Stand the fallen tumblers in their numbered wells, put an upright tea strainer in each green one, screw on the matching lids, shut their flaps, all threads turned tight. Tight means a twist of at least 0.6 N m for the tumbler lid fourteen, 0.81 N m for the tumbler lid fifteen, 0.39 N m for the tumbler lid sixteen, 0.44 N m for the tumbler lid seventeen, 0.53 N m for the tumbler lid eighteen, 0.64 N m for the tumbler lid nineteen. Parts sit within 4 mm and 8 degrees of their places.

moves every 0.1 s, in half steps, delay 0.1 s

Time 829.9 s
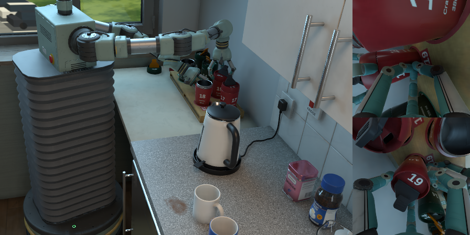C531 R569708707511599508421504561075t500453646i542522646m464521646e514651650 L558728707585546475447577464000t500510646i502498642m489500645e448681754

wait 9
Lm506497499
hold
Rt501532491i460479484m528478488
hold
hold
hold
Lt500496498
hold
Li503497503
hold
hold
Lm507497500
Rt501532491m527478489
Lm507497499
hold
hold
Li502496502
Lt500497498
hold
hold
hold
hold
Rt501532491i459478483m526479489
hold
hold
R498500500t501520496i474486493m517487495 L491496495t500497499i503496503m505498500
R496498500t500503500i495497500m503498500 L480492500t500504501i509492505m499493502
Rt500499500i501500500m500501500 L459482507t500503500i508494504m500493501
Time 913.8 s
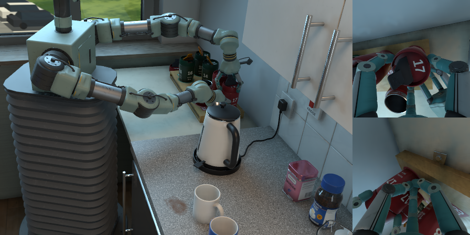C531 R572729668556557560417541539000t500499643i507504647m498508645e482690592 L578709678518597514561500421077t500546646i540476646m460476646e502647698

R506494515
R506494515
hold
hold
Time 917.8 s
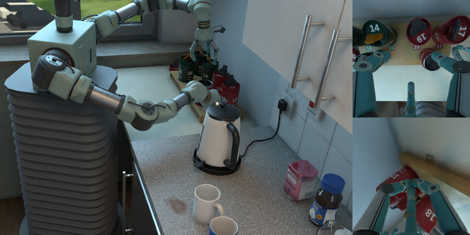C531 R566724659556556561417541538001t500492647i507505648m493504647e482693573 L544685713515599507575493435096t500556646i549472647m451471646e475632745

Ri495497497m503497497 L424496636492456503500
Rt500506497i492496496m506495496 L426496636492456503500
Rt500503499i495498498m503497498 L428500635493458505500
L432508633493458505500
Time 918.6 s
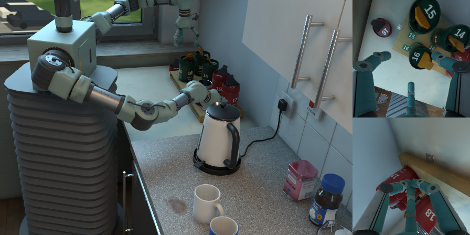C531 R566724659556556561417541538000t500492646i506504647m493503646e482693573 L522692761507600503599494484096t500556646i549472647m451471646e448644767

L475594610495456506500
L480602606495456506500
L480604604497458506500
L481594596498462504500
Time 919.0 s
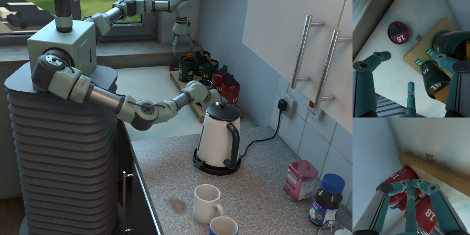C531 R566724659556556561417541538000t500492646i506504647m493503646e482693573 L518710781502600500599498511096t500556646i549472647m451471646e447651768

L482580583500466504500
L487558561500474502500
L491536539500484500500
Rm504498498 L494516517502492500500
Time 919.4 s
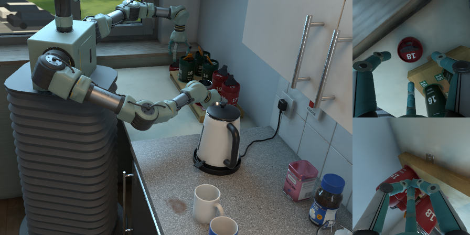C531 R566724659556556561417541538000t500492646i506504647m493503646e482693573 L516723793500600499596500529096t500556646i549472647m451471646e450654767

hold
hold
hold
hold
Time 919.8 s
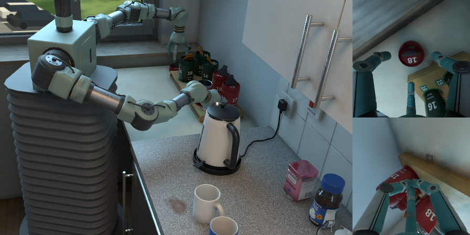C531 R566724659556556561417541538000t500492646i506504647m493504646e482693573 L516724794500600500595500530096t500556646i549472647m451471646e451655767

hold
R496498498t500503498i495498497 L498494496
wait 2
Ri495498498
Rt500504499
hold
L496498496
R498496498m504497498 L496508496
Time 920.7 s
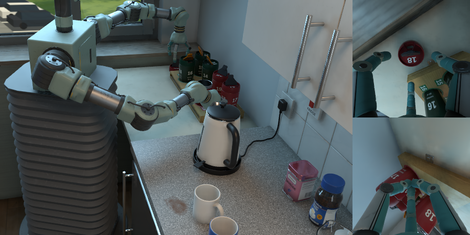C531 R566724659556556561417541538000t500493646i506504647m493504646e482693573 L516724794500600500595500530096t500556646i549472647m451471646e451655767

L496524496
L496546496
L496562496
L496560498
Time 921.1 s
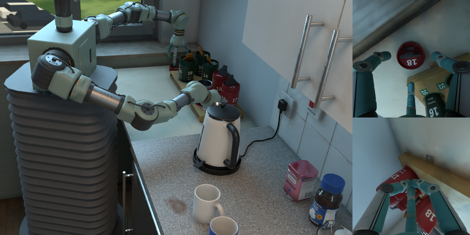C531 R566724659556556561417541538000t500493646i506504647m493504646e482693573 L516731794499600500595501530096t500556646i549472647m451471646e452657766

L496548498t500497500i496502500m504503500
L498532496t500496500
L496524496i496502500m504503500
L496514498500500498500t500497500i496502500m505503500
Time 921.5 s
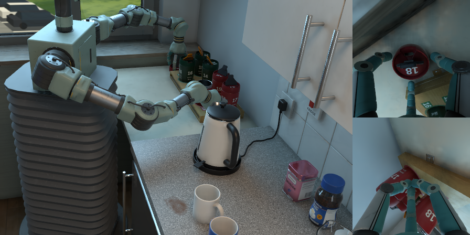C531 R566724659556556561417541538000t500493646i506504647m493504646e482693573 L516739794499600500595500530089t500553646i545474647m455474646e454660765

L496508498t500497500i496503500
Lt500495500i500501500m505502500
Lt500500501i501500500m504502500
L496498498m504502500
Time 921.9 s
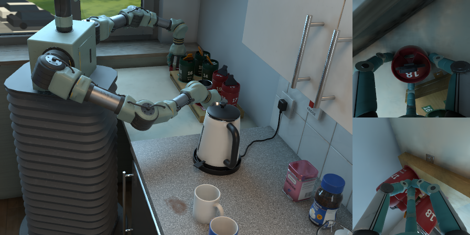C531 R566724659556556561417541538000t500493646i506504647m493504646e482693573 L516741794500600500595500530083t500550646i545474647m460477646e454661765

Lt500501500m504503500
Lm500501500
Lt500488498i485508498m513508497
Lt500476496i470517493m527515491
R484496496500498500500 L496490498t500467492i461522486m538521483
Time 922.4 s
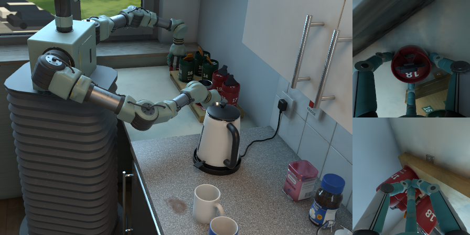C531 R566724659556556561417541538000t500493646i506504647m493504646e482693573 L516741794500600500595500530079t500550646i543475646m462479646e454661765

R463496490500492500500 L496476496
R431496488498482500500 L496452496i462523486
R401496489498472500500 L499422494500498500500t500470492m536521484
R383498505500464500500 L499392488500490500500
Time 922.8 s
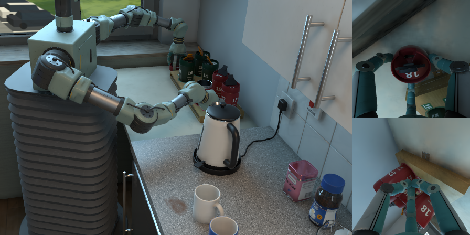C531 R559724658552557564415541532000t500493646i506504647m493504646e481696565 L516737794500600500595500530077t500548646i543475646m463479646e452658766

R382502527502458502500 L503366478500476500500e494454501
R416512547502462500500 L503350472500460500500e498448500
R469520557502472500500 L506342468500446500500e505440493
R504524549502484500500 L509348461500434500500e513446489
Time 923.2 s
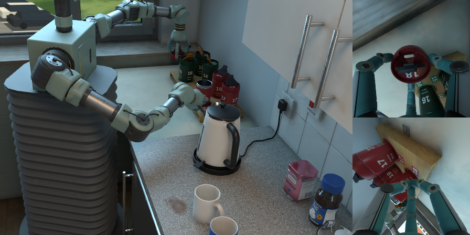C531 R541726663536556574410541512000t500493646i506504647m493504646e479698563 L517713790500600500589500545077t500548646i543475646m463479646e449650767

R513514528 L514362447500428500500e520448484
L519386424500426502500
R498498498500500498500 L526418398500426502500
L533448375500426502500
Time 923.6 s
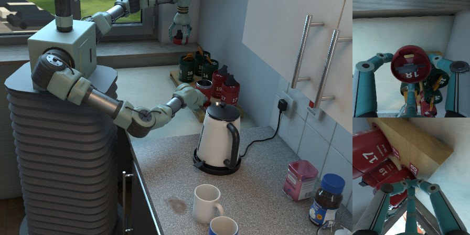C531 R543729668532556576409541508000t500493646i506504647m493504646e480698567 L520690781500600500561500579077t500548646i543475646m463479646e452642765

L539474357500426500500
L542490348500426500500
L544498342498426500500
L544498342498426500500
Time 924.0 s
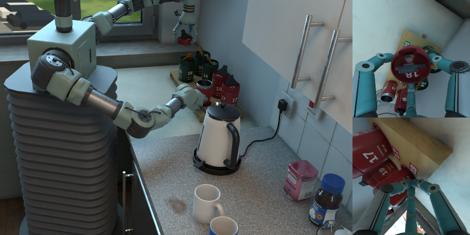C531 R542729668532556576409541508000t500493646i506504647m493504646e480698567 L527686755500600501520499598077t500548646i543475646m463479646e459640760

L544498342498424500500
L543496340500424500500
L543496340498424498500
L544496342498426498500
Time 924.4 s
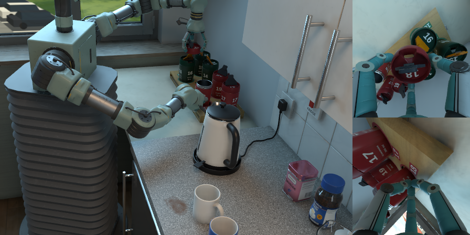C531 R542729668532556576409541508000t500493646i506504647m493504646e480698567 L536686727499600501474499596077t500548646i543475646m463479646e473640750

L544498344498426498500
L541512350500428500500
L538536361500434500500
L529556387500446500500i463524486m536520484
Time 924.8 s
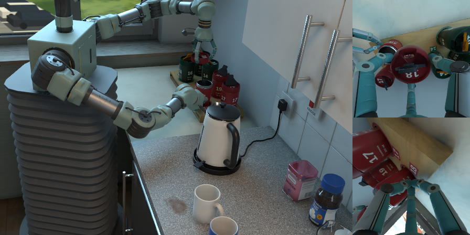C531 R542729668532556576409541508000t500493646i506504647m493504646e480698567 L544688699500600500434499575077t500548646i543475646m463479646e487642734

L522562418498462498500
L510550451498478498500
hold
L497506494500496500500
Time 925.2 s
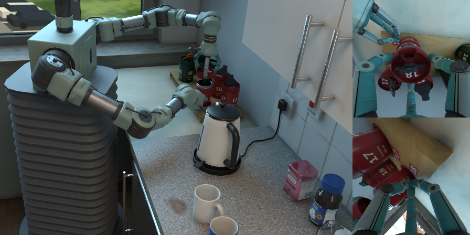C531 R543729668532556576409541508000t500493646i506504647m493504646e480698567 L548698685500600500419500559077t500548646i543475646m464479646e492649727

hold
L498496498500500500500
L498496498
hold
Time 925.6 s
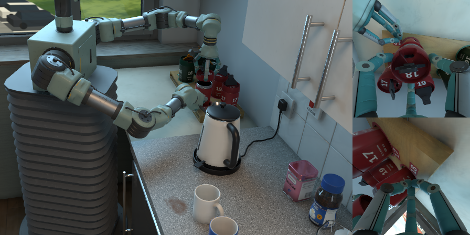C531 R542729668532556576409541508000t500493646i506504647m493504646e480698567 L548699685500600500419500558077t500548646i543475646m464479646e492649727

hold
L496498502
hold
hold
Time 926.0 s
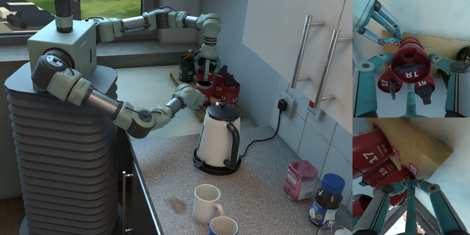C531 R542729668532556576409541508000t500493646i506504647m493504646e480698567 L548699686500600500419500558077t500548646i543475646m464479646e492649728

hold
L498504498
L498514498
L498524498
L496530500
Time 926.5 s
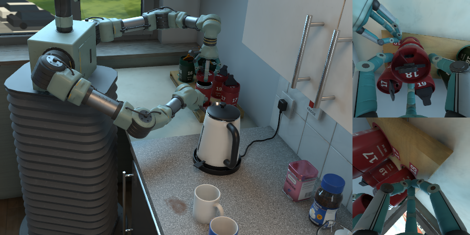C531 R542729668532556576409541508000t500493646i506504647m493504646e480698567 L549701686500600500419500558077t500548646i543475646m464479646e492651728

L496530500
L496528500
L496524498
R496496498 L496522498
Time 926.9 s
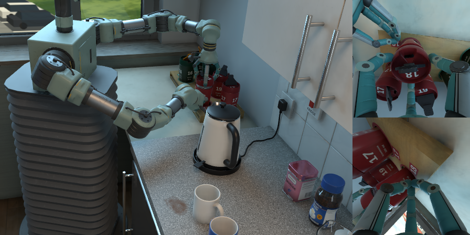C531 R542729668532556576409541508000t500493646i506504647m493504646e480698567 L548706686500600500419500558077t500548646i543475646m464478646e492654728

L498530500502504500500
L500536500502512500500i462522487
L502534500502536498500
L498526498502562498500
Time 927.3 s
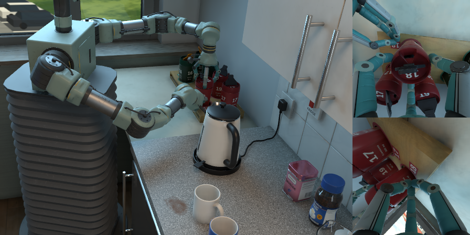C531 R542728668532556576409542508000t500493646i506504647m493504646e480698568 L548708685500600499421500562077t500549646i543476646m464479645e492655728

L498524498502592500500
L498524498502612500500
L498524496502622502500
L498524498500624500500
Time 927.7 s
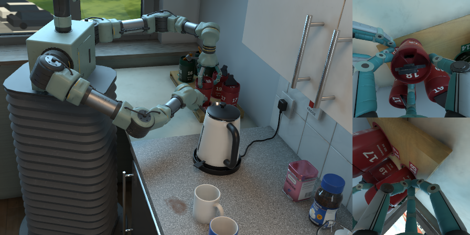C531 R542728668532556577409542508000t500493646i506504647m493504646e480698568 L549708685500600500466500594077t500549646i543475646m464479645e493652727

L496524498500626500500
L496524498500626500500
L494524497502626500500
L494522499502626500500
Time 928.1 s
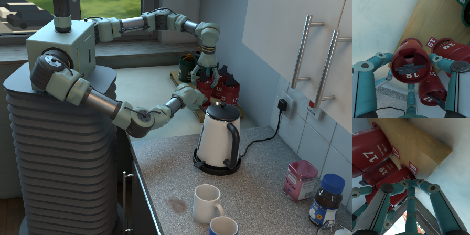C531 R542728668532556577409542508000t500493646i506504647m493504646e480698568 L548708684500600500541500591077t500548646i543475646m464479645e492650727

L494522499502626500500
L494522501500626502500
L494524501500626502500
R500498500 L494524503500626500500
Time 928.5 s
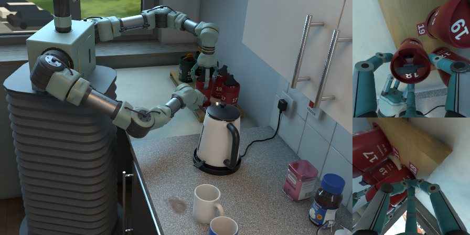C531 R542728668532556576409542508000t500493646i506504647m493504646e480698568 L547709683500600500593500538077t500548646i543475646m464479645e492647727

R502498504 L494526503502626500500
R503498508 L495526506502626500500
R506498515 L497526506502626500500
R508500517 L497528506500626502500
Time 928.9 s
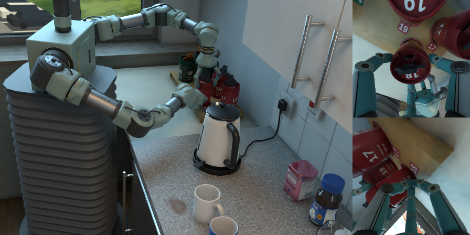C531 R542728669532556577409542508000t500493646i506504647m493504646e480698569 L547709684501600500593499463077t500548645i543474646m464478645e492644728

R508500519 L499528508500626502500
R508500521 L501528508502626500500
R510498519 L501530508502622500500
R510498519m504497498 L501530508502614500500
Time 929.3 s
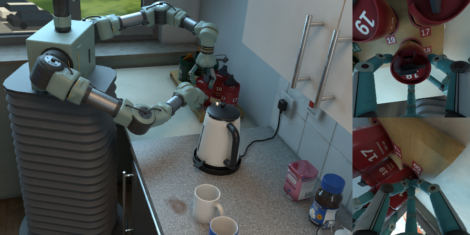C531 R544728672532556576409541508000t500493646i506504647m494504646e481697573 L547709685501600500541499409077t500547645i542473645m462479645e491642728

R508498519t500507497i489494494m509494495 L501530506502590502500
R506498521t500516491i476486482m520486485 L500530504500564502500
Rt500524483i466480468m530480472 L500530504500536502500
Rt500523483i466479467m530479471 L498528502
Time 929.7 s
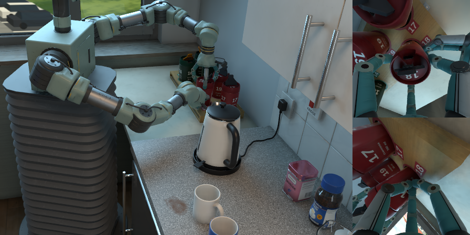C531 R545728673533556576409541508000t500496645i506505647m496506645e481696575 L547709685501600500491500400077t500547645i541473645m462478645e491642727

R500500516
hold
hold
R500500516
R504500519
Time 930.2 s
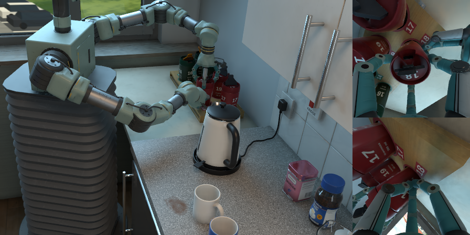C531 R545728673533556576409542508000t500497644i506505647m496506645e481696575 L547709685501600500487500401077t500547645i541473645m462478645e491641727

R508500521
R511500523m529479472
R512500521
R509498523
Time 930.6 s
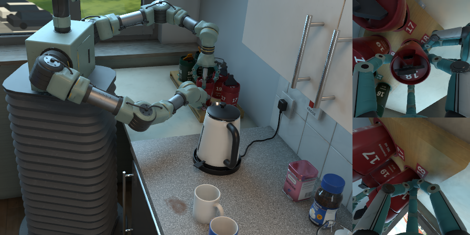C531 R546728673532556576409541508000t500499643i506505647m498508644e481696577 L547709685501600500487500401077t500547645i541473645m462478645e491642727

R507498523t500520486
hold
hold
R505498525 L498528502500508502500
R505498527 L498526504500514502500
